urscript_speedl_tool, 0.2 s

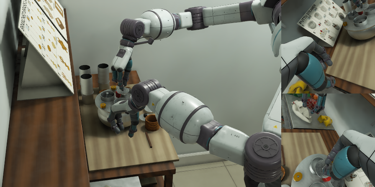R -75 948 1639, 1 100 0, -55 0 -84, 0, tips 21 43 153, 24 71 155, 9 55 82. L -55 968 1320, 0 100 0, 81 0 -59, 33, tips 22 -31 153, 34 -84 155, 9 -84 154. Base. Camera 1174, 0 52 85, 100 -1 0

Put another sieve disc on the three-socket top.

speedl(in_tool([0.016, 0.077, 0.080, 0.00, 0.00, 0.00]), a=5) # right
rq_move(255) # right
set_thumb([0.000, 0.000, 0.000]) # right
set_index([0.000, 0.000, 0.000]) # right
set_middle([0.000, 0.000, 0.000]) # right
speedl(in_tool([0.000, 0.000, 0.000, 0.00, 0.00, 0.00]), a=5) # left
rq_move(185) # left
set_thumb([0.000, 0.000, 0.000]) # left
set_index([0.000, 0.000, 0.000]) # left
set_middle([0.000, 0.000, 0.000]) # left
set_base([0.000, 0.000, 0.00])
